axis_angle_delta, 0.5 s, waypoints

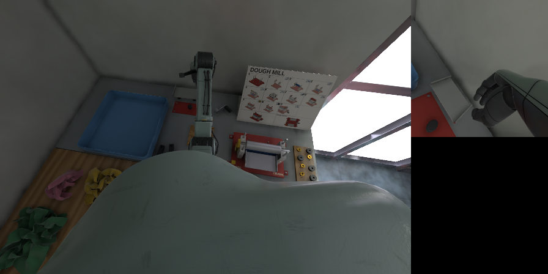R 732 -205 957, 4 -3 -100, 99 -13 4, 18, tips 19 37 148, 30 75 150, 8 75 150, -13 48 79. Base. Camera 89 -22 1599, 43 -15 -89, -34 -94 0

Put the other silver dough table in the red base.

position: 0.0 0.0 -1.6; rotation: 0.04 0.07 -1.00 43.3; gripper: 1.9; thumb: 0.0 0.0 0.0; index: 0.0 0.1 0.0; middle: 0.0 -0.1 0.0; ring: 0.0 0.0 0.0
base: 0.0 0.0 0.0
